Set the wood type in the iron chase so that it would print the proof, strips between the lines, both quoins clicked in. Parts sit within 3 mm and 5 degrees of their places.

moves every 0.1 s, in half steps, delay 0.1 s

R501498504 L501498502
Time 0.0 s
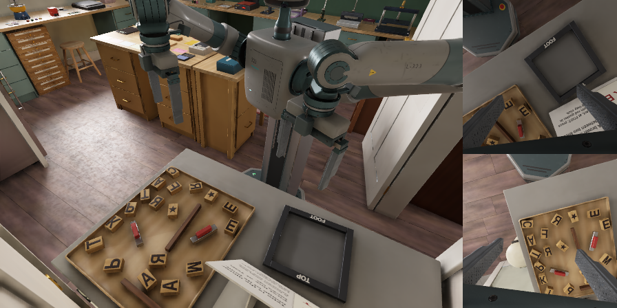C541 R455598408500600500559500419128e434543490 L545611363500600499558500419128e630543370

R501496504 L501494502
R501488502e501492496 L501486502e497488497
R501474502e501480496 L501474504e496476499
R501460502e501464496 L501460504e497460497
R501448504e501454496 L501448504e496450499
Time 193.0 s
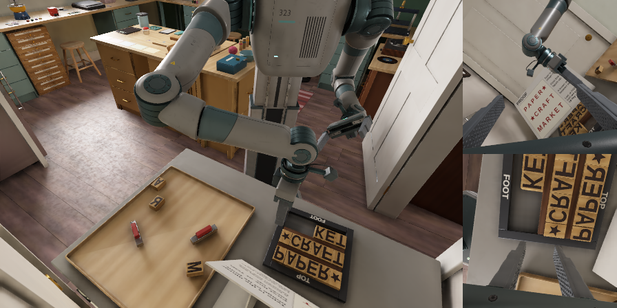C541 R537656361500600500456500410049e460573382 L586620405446485417433568531128e639627544

R332500540502502501500
R332498540
R332498540
R334498539499502502500
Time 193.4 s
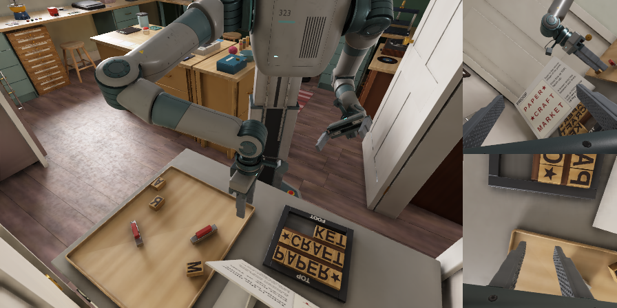C541 R509656367501600500455500411049e435569394 L586620405446485417433568531128e639627544

R334500539
R333504538499502502500e391468614
R333508538502502501500
R334516539
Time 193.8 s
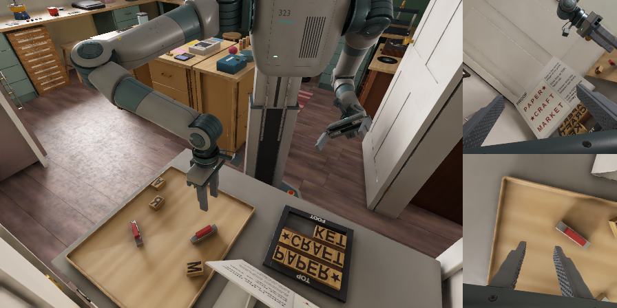C541 R482657373500600499455500411049e414565411 L586620405446485417433568531128e639627544

R336522539502502501500
R341528538
R348528534499502502500
R376524529
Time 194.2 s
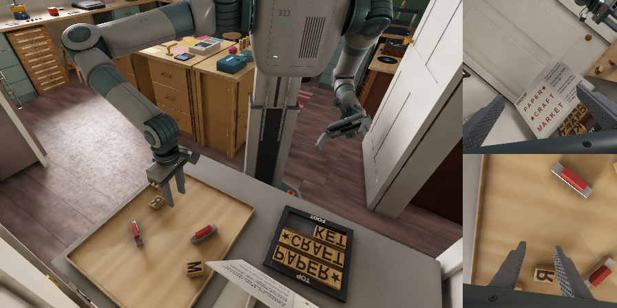C541 R455661378500600501454501411049e400561431 L586620405446485417433568531128e639627544

R407518521499502502500
R447508513
hold
hold
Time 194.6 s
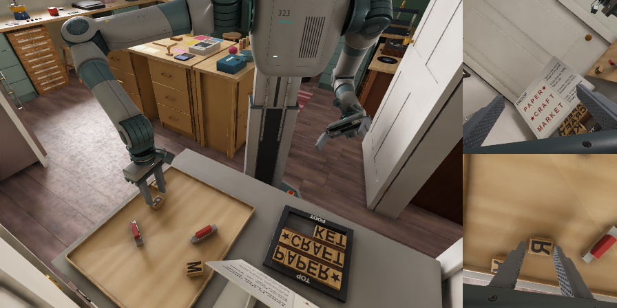C541 R440664381500600500453500412049e395559442 L586620405446485417433568531128e639627544

hold
hold
R501498502
hold
R504498501
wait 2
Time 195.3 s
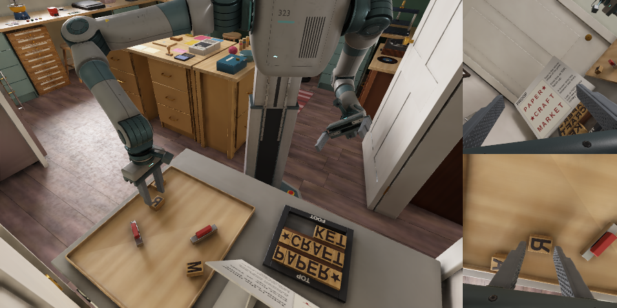C541 R440664382500600500453500412049e395559443 L586620405446485417433568531128e639627544

hold
hold
R504504501498500499507e502494494
R504512499e502498494
R505524497
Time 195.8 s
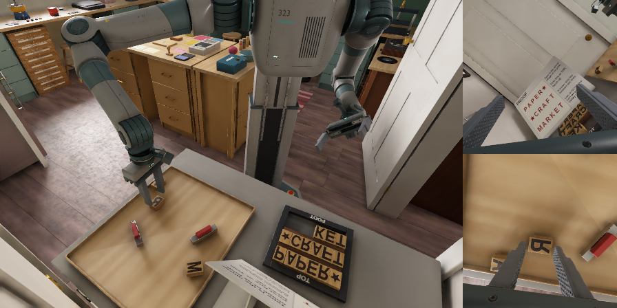C541 R440664381500600500453500412056e395559442 L586620405446485417433568531128e639627544

R502532499
R502526501
hold
hold
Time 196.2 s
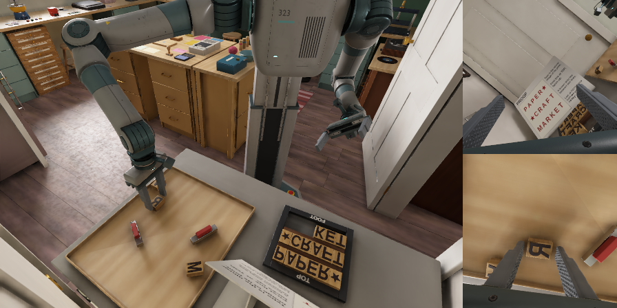C541 R440669381500600500453500412056e396560441 L586620404446485417433568531128e639627544

hold
hold
R502498501500500500481
hold
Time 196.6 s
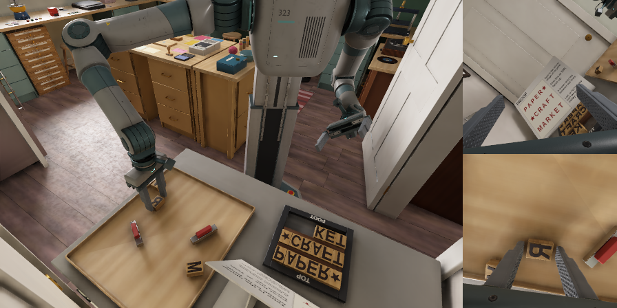C541 R440669381500600500453500412056e396561440 L586620405446485417433568531128e639627544

hold
hold
R503488503
R503470503
R512452501500492500490
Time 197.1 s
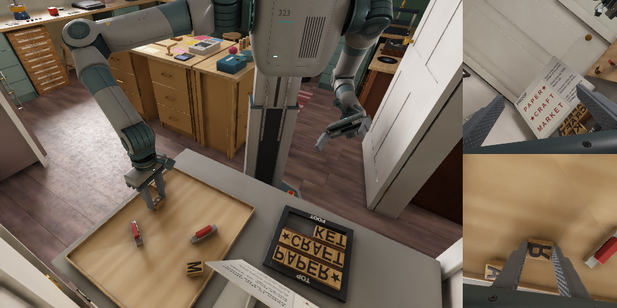C541 R440669381500600500453500412044e396560440 L586620404446485417433568531128e639627544

R532438496500478500500
R569436489500452500500
R608442481500422500500
R641456476499398502500e544502404
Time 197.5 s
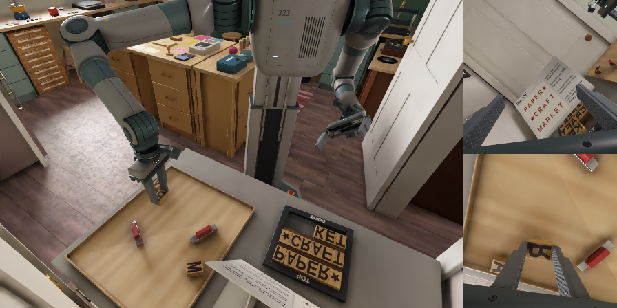C541 R447660380500600499467500405044e396558440 L586620405446485417433568531128e639627544

R661470471499382502500e563508380
R672484469499374502500e579510366
R678492471502370501500
R678494471500370500500
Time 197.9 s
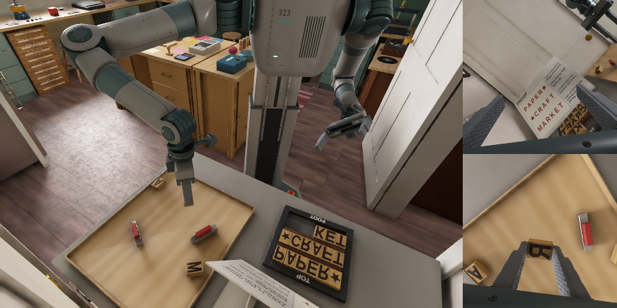C541 R472655375500600499532499405044e405559423 L586620404446485417433568531128e639627544

R678496471501370498500
R678496471501370498500e629504373
R678496469500368500500
R678498469498368499500
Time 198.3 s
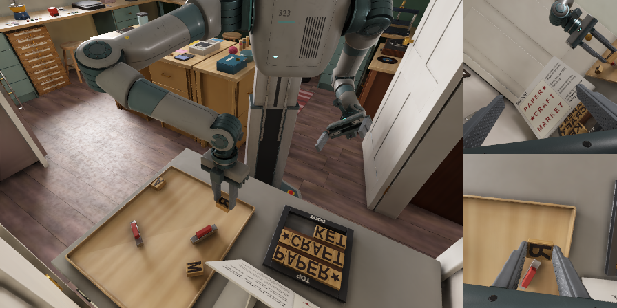C541 R501655370500600500588500452044e423562401 L586620404446485417433568531128e639627544

R678502471498368499500
R678508471498370499500
R678516471498368499500
R676520470498370499500
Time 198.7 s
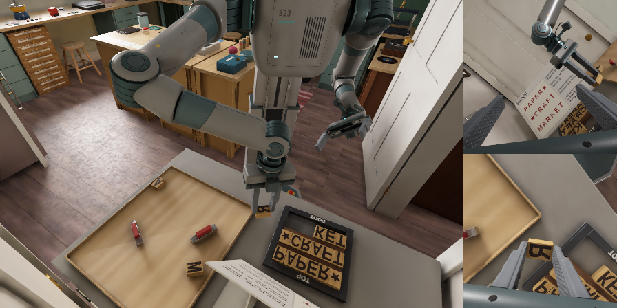C541 R530656365500600500597500525044e448562384 L586620404446485417433568531128e639627544

R669522471498374499500
R647520475498390499500
R617516481498414499500
R576510487498442499500
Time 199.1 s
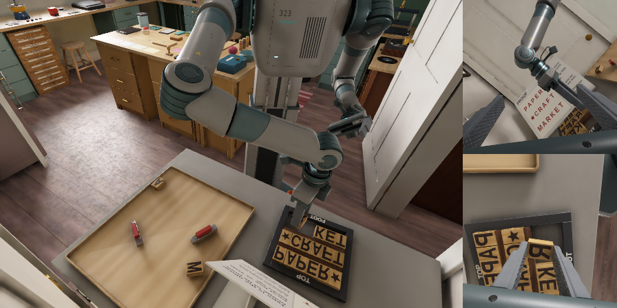C541 R557660360500600500559500581044e476563375 L586620404446485417433567531128e639627544

R539504494
hold
R502500501
hold
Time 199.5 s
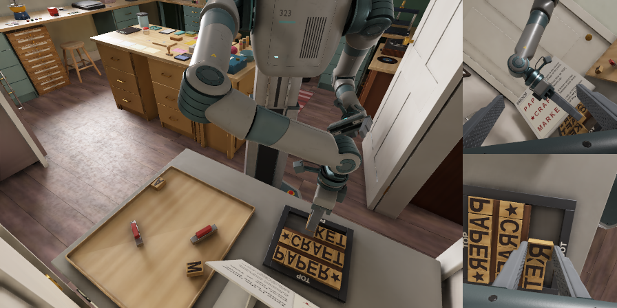C541 R564661359500600500543500590044e486564374 L586620405446485417433567531128e639627544

hold
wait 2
R497498503
R495498503
hold
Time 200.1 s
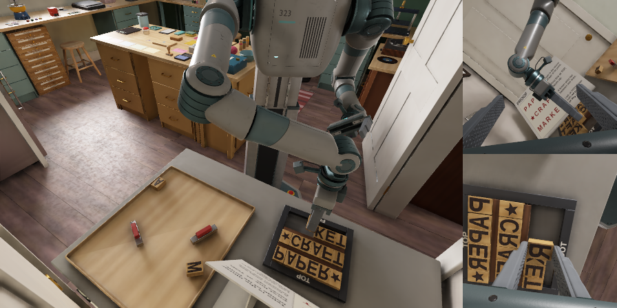C541 R564661359500600500543500590044e486564374 L586620405446485417433568531128e639627544

hold
hold
R498498501500498500500
R495502503
R495520503502498501500
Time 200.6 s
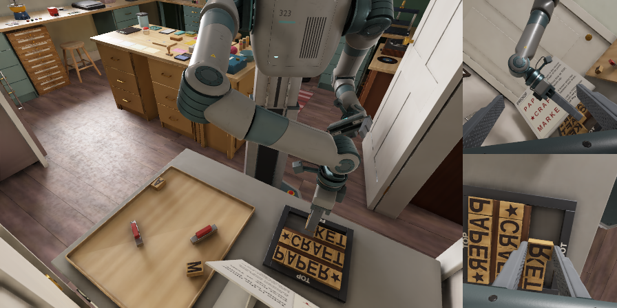C541 R564661359500600500543500590044e486564374 L586620405446485417433568531128e639627544

R495538503
R498544501
R500536500
R501524496
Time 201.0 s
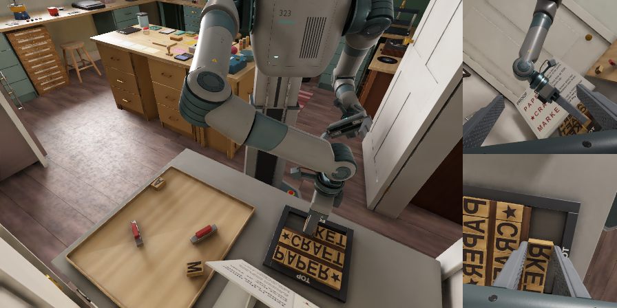C541 R563667359500600501542499591044e486567374 L586620404446485417433568531128e639627544

R505512491
hold
R502502494
R501500498
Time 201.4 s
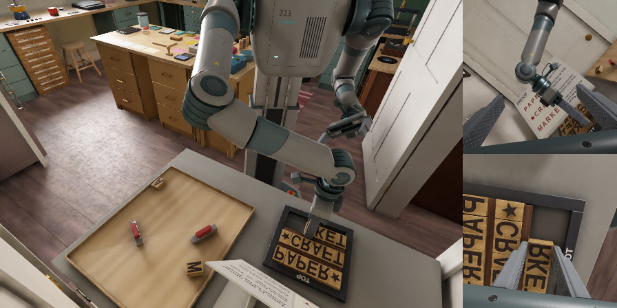C541 R564669358499600501542499591044e488570375 L586620405446485417433568531128e639627544

hold
hold
R500498500498500499510
R498498501498500499505
hold
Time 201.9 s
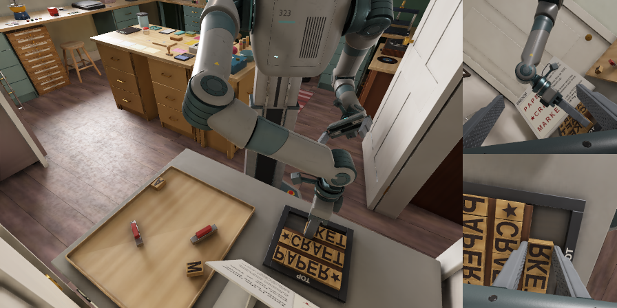C541 R564670358499600501542500591049e488570375 L586620405446485417433568531128e639627544

R497496503
R499490504
R499484502
R499476502
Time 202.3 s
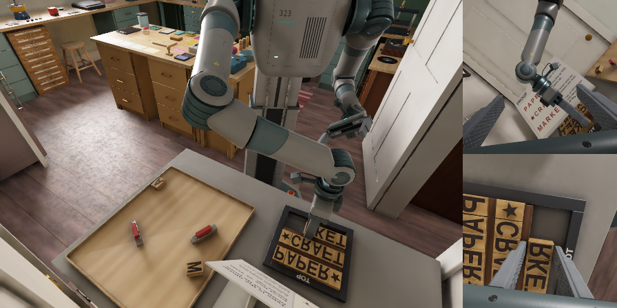C541 R564669358500600500542500591049e487569375 L586620404446485417433568531128e639627544

R495468503500502500500
R479456509500514500500
R456448517500530500500e449462499
R418448530500558500500
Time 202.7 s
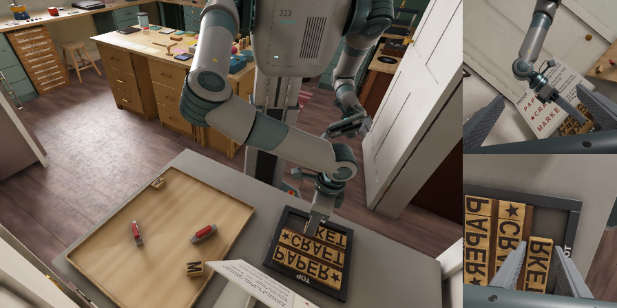C541 R563665358500600500544500590049e486567374 L586620404446485417433567531128e639627544

R383454541500582500500
R357468553501602498500
R344480558501612498500
R337490560502618501500
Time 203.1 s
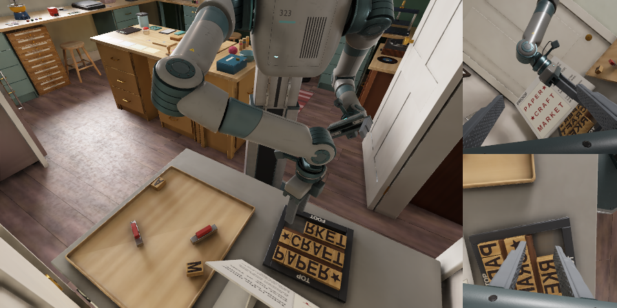C541 R547657363500600499575500566049e468561376 L586620405446485417433568531128e639627544

R336496562502620501500
R338498562502620501500
R338498562502620501500e349504598
R337498560502620501500e355498610
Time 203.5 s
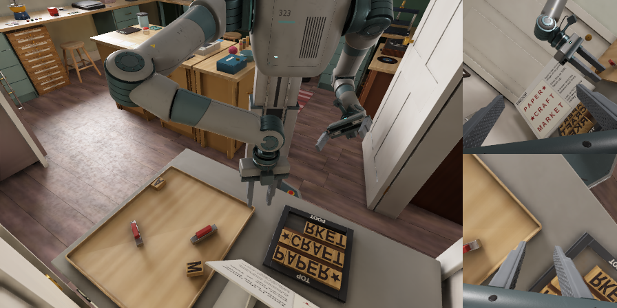C541 R521656373501600500600500505049e441562388 L586620405446485417433568531128e639627544

R337500560502620501500
R336500562502620501500
R338500562501620502500
R338502562501620502500
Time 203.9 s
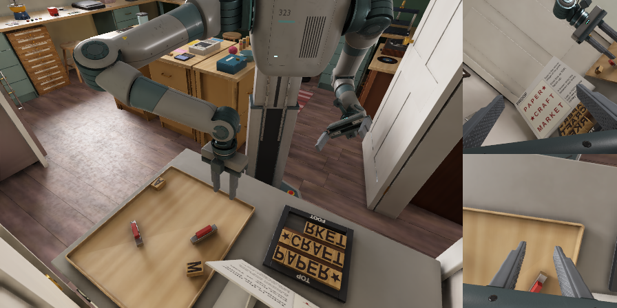C541 R494656382501600500581499441049e417562407 L586620405446485417433568531128e639627544

R339508560499618502500
R339516560499618502500e413474655
R339524559499618502500
R343528560500616500500
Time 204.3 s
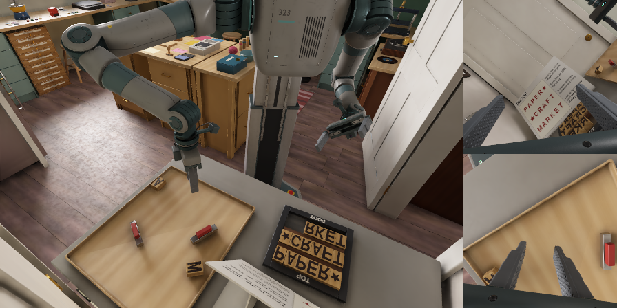C541 R467658391500600500525500403049e399560433 L586620405446485417433568531128e639627544

R353530556500608500500
R380524547500590500500
R412518534499566502500
R449508521499540502500
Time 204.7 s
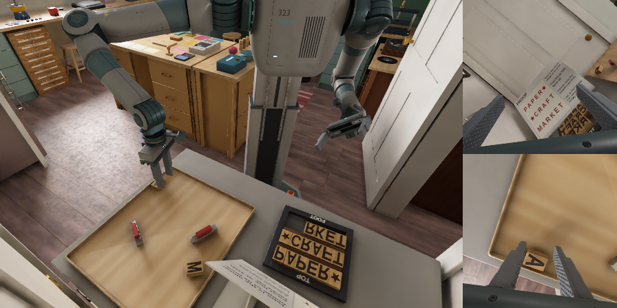C541 R443663400501600500464500407049e391556455 L586620405446485417433568531128e639627544

hold
hold
hold
hold
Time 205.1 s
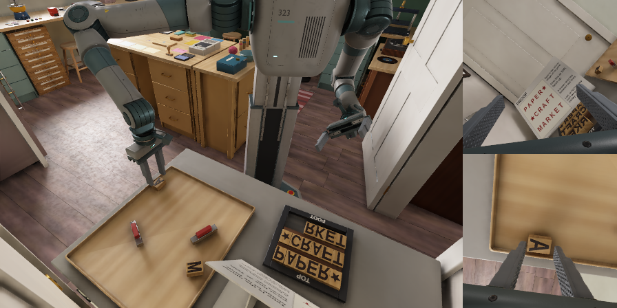C541 R436664403500600500448500414049e390554460 L586620405446485417433568531128e639627544

hold
R502498501
R504498499
hold
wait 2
